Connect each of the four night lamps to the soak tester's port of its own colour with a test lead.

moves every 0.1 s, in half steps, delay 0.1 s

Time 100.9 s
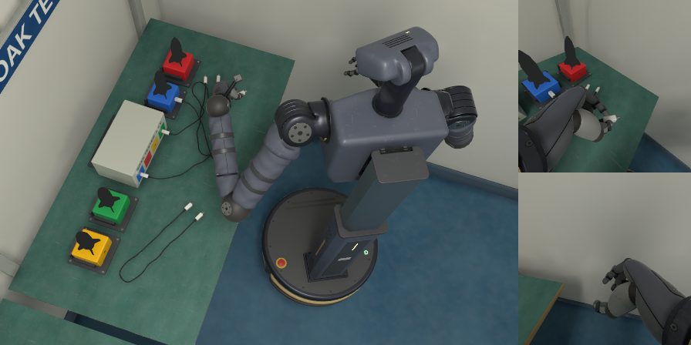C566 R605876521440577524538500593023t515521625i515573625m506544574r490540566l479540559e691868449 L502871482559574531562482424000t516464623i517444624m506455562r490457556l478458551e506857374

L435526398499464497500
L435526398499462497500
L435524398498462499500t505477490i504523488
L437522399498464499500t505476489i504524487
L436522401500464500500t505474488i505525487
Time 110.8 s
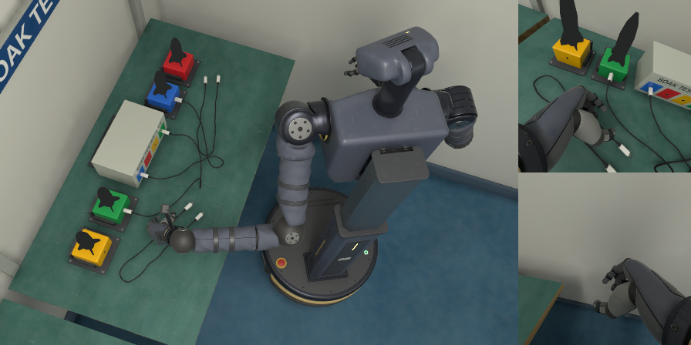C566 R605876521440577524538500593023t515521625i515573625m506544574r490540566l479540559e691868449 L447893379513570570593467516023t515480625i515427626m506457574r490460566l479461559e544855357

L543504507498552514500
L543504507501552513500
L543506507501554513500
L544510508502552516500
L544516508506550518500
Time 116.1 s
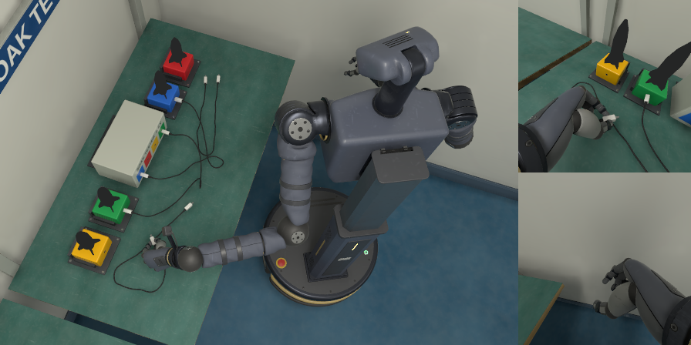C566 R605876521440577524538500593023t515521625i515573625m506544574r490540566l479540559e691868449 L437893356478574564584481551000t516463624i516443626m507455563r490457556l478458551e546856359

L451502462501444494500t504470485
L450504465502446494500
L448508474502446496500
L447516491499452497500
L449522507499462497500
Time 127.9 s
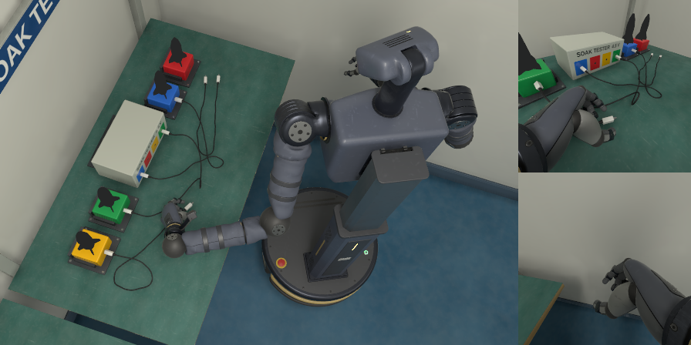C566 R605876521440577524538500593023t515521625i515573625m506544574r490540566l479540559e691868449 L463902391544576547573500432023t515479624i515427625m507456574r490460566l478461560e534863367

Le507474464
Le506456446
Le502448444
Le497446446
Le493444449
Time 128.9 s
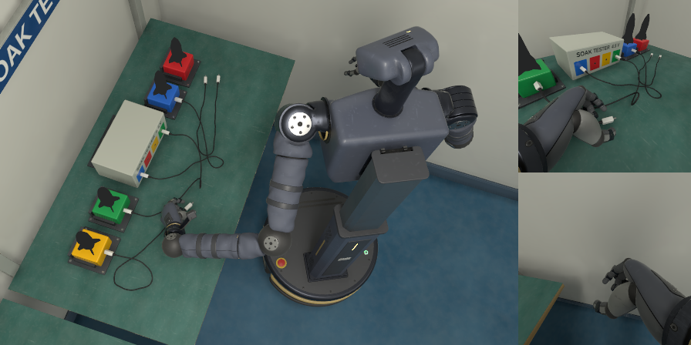C566 R605876521440577524538500593023t515521625i515573625m506544574r490540566l479540559e691868449 L463902391544576547573499432023t515479624i515427625m507456574r490460566l478461560e531839346

hold
L500500500
Lt500498500i500502500
L498508504t500495500i500505500
L497520507i500505500
L495526511t500496500i500505500
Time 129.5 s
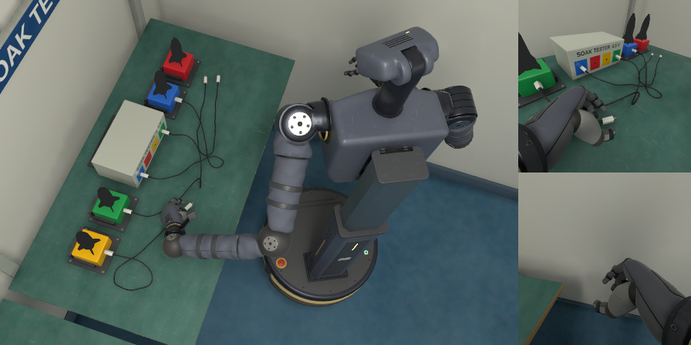C566 R605876521440577524538500593023t515521625i515573625m506544574r490540566l479540559e691868449 L463902391544576547573500432022t515479624i515428625m507456574r490460566l478461560e531839346

L493526510t500499500i500502500e495528522
L497522507t500490498i501511498m500500498r500499499l501499499e500530522
L501516503t499500500i500501500m499500500r500499500l501500500e500516511
L500508500t501491498i501510498m500500499r500500499l500500499
L500506500t498502501i499496501m500500501r500500501l500500501
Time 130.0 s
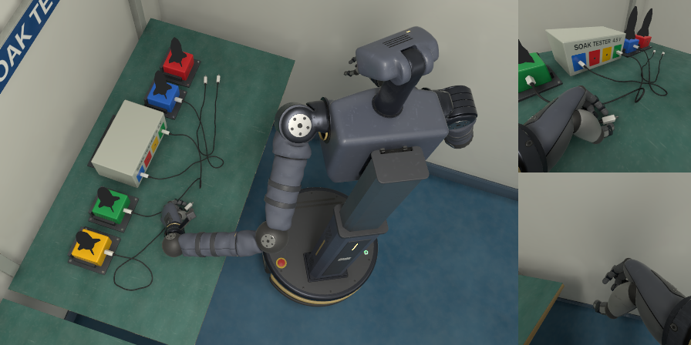C566 R605876521440577524538500593023t515521625i515573625m506544574r490540566l479540559e691868449 L462908393544576547573500432008t516470624i516438625m506456573r490460566l479461559e530845350

Lt498503501i499495501
Li498492501
Lt498503501i499496501
Lt498498501i500501501
Lt498497501l500500499
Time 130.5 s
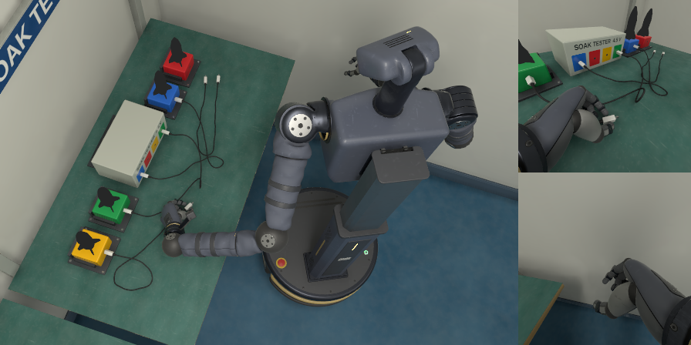C566 R605876521440577524538500593023t515521625i515573625m506544574r490540566l479540559e691868449 L462908393544576547573500432007t517469624i516438625m507456574r490460566l479461560e530845350

Lt498496500i500503500
Lt498494500i500505500
Lt498493499
Li500505500
Li500504499
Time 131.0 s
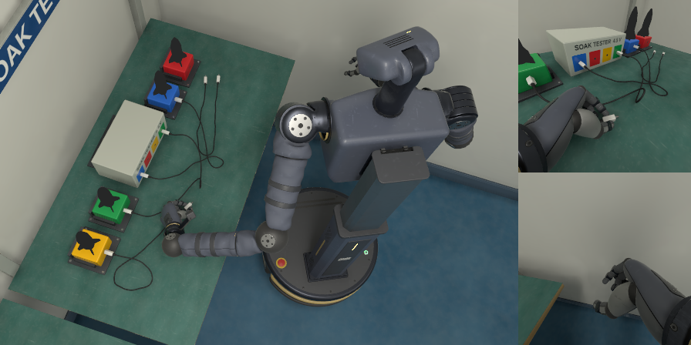C566 R605876521440577524538500593023t515521625i515573625m506544574r490540566l479540559e691868449 L462908393544576547573500432002t517465625i516441626m507456574r490460566l479461559e530845350

Lt500484494i503515494m500500498r500500498l500500499
Lt502472488i505526488m500500497r500500497l501500497
L503506499t502467484i506531484m500500497r500500497
L502488501m500500497r500500497l501499497
L501462503m500500497r500500497
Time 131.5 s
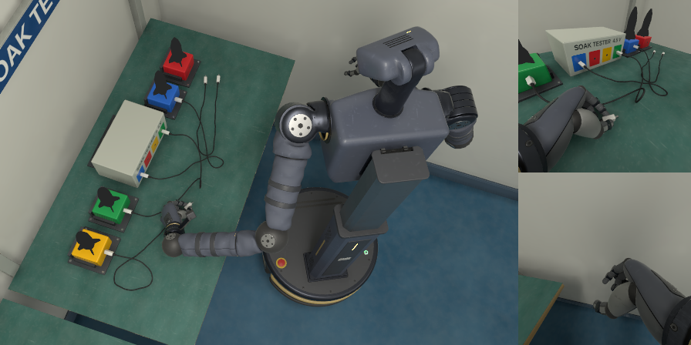C566 R605876521440577524538500593023t515521625i515573625m506544574r490540566l479540559e691868449 L462908393544576547573500432000t517463624i516442625m507456571r490460563l479461557e530845350

L497444518496490494500t502473488i505526487m500500497r500500497l500500498
L493442541490480487500t501481493i504519492m500500497r500500497l500500498
L490452559487468484500t500486495i502515494m500500497l500500498e517488490
L489464567488458482500i501515494m500500497r500499497l500499498e524514506
L490478565493450486500t502483494i500517493m500500497l500499498e533522510
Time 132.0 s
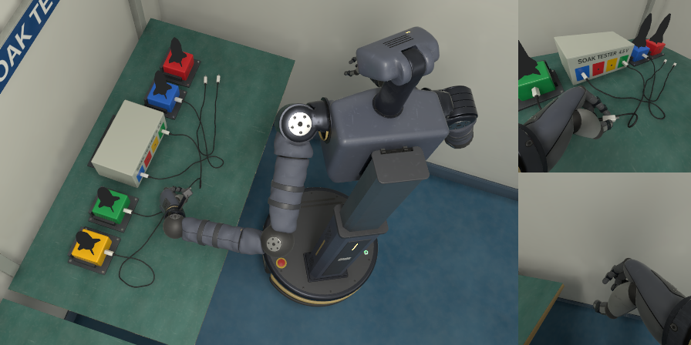C566 R605876521440577524538500593023t515521625i515573625m506544574r490540566l479540559e691868449 L460896401543576548582489444000t516463624i519442626m507456567r490460560l479460554e533840346

L492494560497446492500t504479492i504520492m500500497r500499498e537518509
L494500554501444494500t504476490i504523489m500499498l500499499e537518511
L494502554502444496500t503480493i502520492m500499498r499499498l500499499e537530520
L496502555502444496500t503485495i499516494e540552539
L495502557502444496500r499499499e537564555
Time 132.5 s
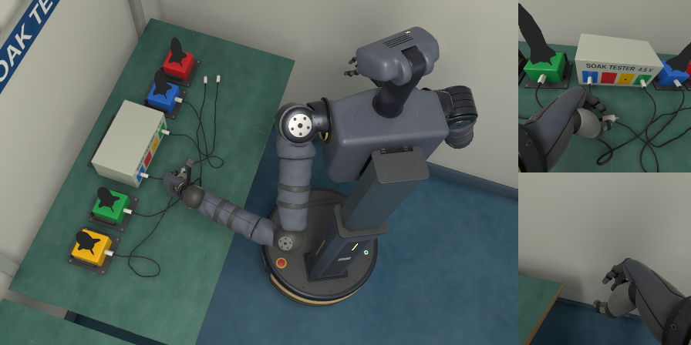C566 R605876521440577524538500593023t515521625i515573625m506544574r490540566l479540559e691868449 L457893418521575563598480490000t515463624i517442625m507455563r490459557l478458551e542846349

L494502556500444496500r500499500e528562562
L494504554500444496500t503481493i503519492e514558565
L492504553499442497500t503478491i503522490e502554566
L492502553499442497500t503475489i504525488e488550569
L489504547499444497500t504471487i504528486e477542564
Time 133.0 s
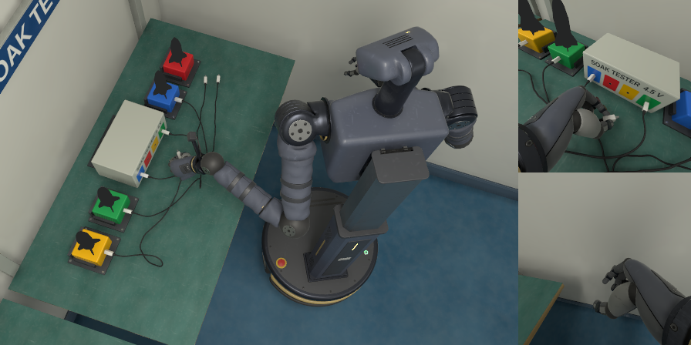C566 R605876521440577524538500593023t515521625i515573625m506544574r490540566l479540559e691868449 L454894436485574566586477546000t517463624i519442626m507455562r490457556l478458551e548862366

L483508534501444498500t505469485i502531483e465534557
L477512523501444498500t506472487i504528486e454526548
L476516516498444499500t505474489i504525488r500499499e442520545
L476514511498448499500t504478491i504522491e439514541
L478512510500454500500t503477490i504522490e442510538
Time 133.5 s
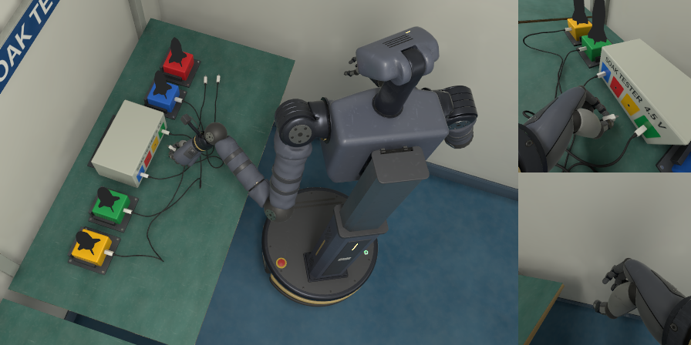C566 R605876521440577524538500593023t515521625i515573625m506544574r490540566l479540559e691868449 L448897443455575549550476583000t518463624i516443625m507455562r490457556l478458551e538871381

L483510510500464500500t502485494i503515494e448504530
L488508508500474500500t501486495e457498519
L492504503500484500500e474498511
Lt501485495
hold
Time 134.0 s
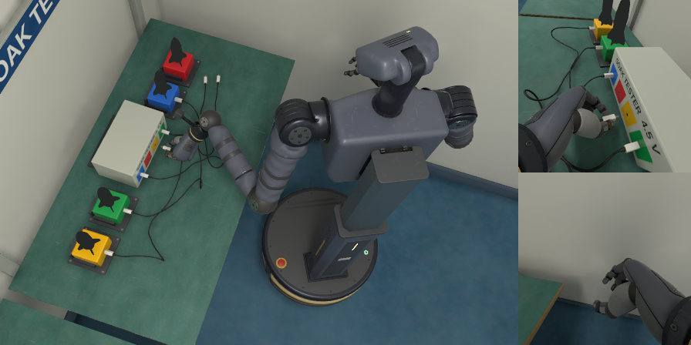C566 R605876521440577524538500593023t515521625i515573625m506544574r490540566l479540559e691868449 L444899444443574535527476593000t518464624i517442625m507455562r490457556l478458551e525872388

hold
hold
hold
L490498504497498492500
L478496510496496485500
L478498510
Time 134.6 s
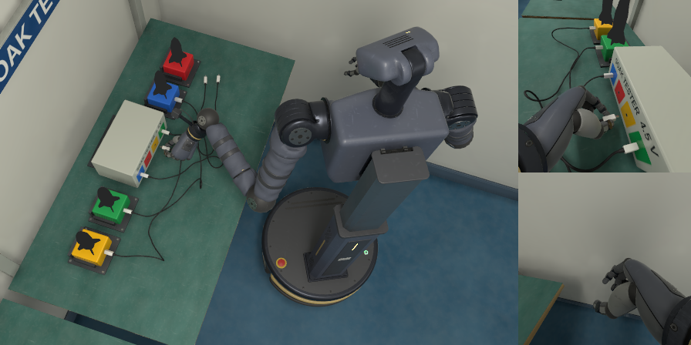C566 R605876520440577524538500593023t515521625i515573625m506544574r490540566l479540559e691868449 L442899445446577534525476594000t518464625i517442625m507455562r490457556l478458551e524872390

L482500506500500496500
L488498503503500497500
L491498501510500498500
L491500501518500494500
L490502498525500491500e508500491
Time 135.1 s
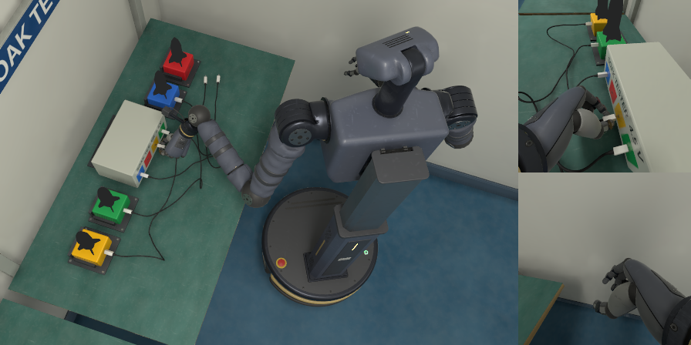C566 R605876521440577524538500593023t515521625i515573625m506544574r490540566l479540559e691868449 L438899446450578537523470593000t518464625i517442625m507455562r490457556l478458551e520872394

L490502498530500491500e509500489
L490502498527500492500t502483494i502516494
L493502501518500494500t504480493i503520492
Lt504477491i504523490
Lt504475489i504526488
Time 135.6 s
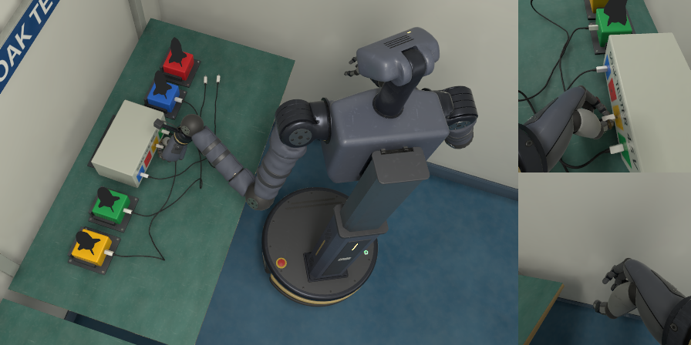C566 R605876520440577524538500593023t515521625i515573625m506544574r490540566l479540559e691868449 L437899446455572553520450584000t517463624i518442626m507455562r490457556l478458551e523873392

L495500502t504472487i504529485
Lt505469485i507531484
L495500502502500501500
L493504501515500496500
L492506499528500490500
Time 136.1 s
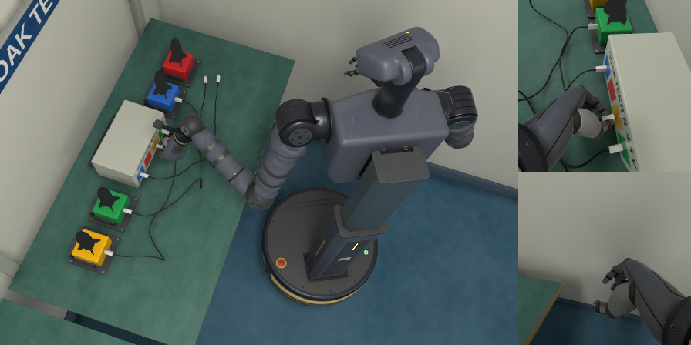C566 R605876521440577524538500593023t515521625i515573625m506544574r490540566l479540559e691868449 L437899446455571555520448583000t517462624i516442625m507455562r490457556l478458551e523873392

L488506497533500488500
L487506499530500491500
L490502504504500500500e494498498
L490500509479500508500
L490500513467500512500
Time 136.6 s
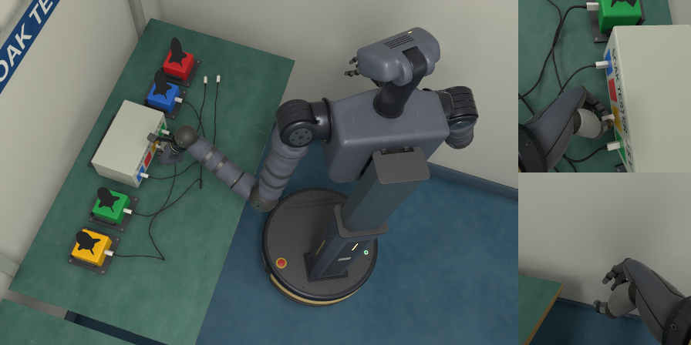C566 R606876520440577524538500593023t515521625i515573625m506544574r490540566l479540559e691868449 L436899446459563566516434574000t517462624i516442625m507455562r490457556l478458551e525873391

L492500514465500511500
L490500513465500511500
L490500513464500513500
L493500512466500514500e470494513
L493500512469500513500e471492512
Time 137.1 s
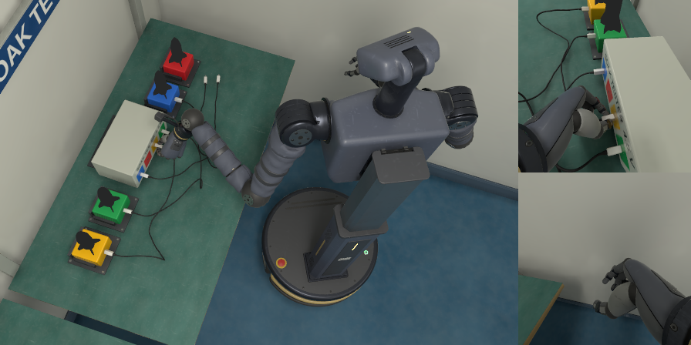C566 R606876520440577524538500593023t515521625i515573625m506544574r490540566l479540559e691868449 L436899447452577543522463590000t517462624i516442625m507455562r490457556l478458551e519872394

L493500510479500508500
Lt505471486
hold
hold
L495500502t502485495i503517494
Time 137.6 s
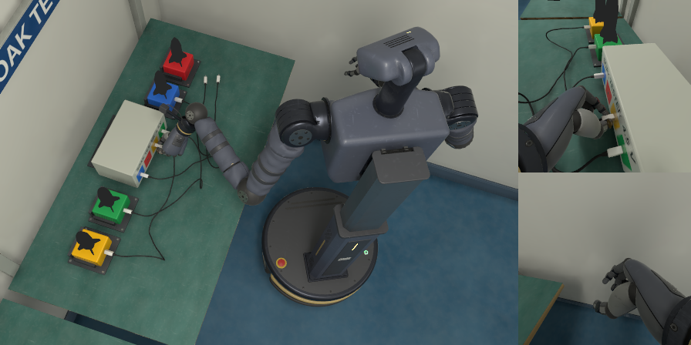C566 R605876520440577524538500593023t515521625i515573625m506544574r490540566l479540559e691868449 L436899447448579533523476594000t517461624i516441626m507455562r490457556l478458551e516872395

L497500501500500500500t500499500i500501500
L500500500t500501500i500499500
L503498499t501502500i500498500
L512484492500504500500t501504499i500497499
L523470488500510500500t500509500i500493499m500500502r500501502l500501501
